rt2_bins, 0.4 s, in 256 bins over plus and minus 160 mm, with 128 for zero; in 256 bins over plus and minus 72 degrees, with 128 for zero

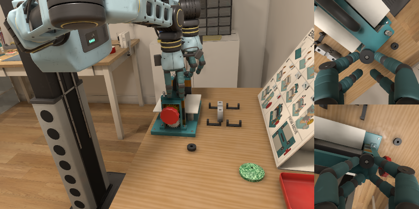R 403 -93 945, 0 0 -100, 26 -96 1, 24, tips 18 -20 131, 19 20 131, -19 12 129, -19 -12 129. L 434 93 945, 0 0 -100, -65 76 0, 23, tips 19 20 132, 19 -20 131, -19 -15 130, -19 14 130. Base. Camera 546 -757 1257, -26 85 -46, 96 24 -10

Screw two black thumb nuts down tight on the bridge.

0 128 128 128 128 128 127 174 128 121 129 128 135 129 128 135 129 128 120 129 128 128 128 128 128 126 176 128 134 128 128 121 127 128 122 128 128 134 128 128 128 128
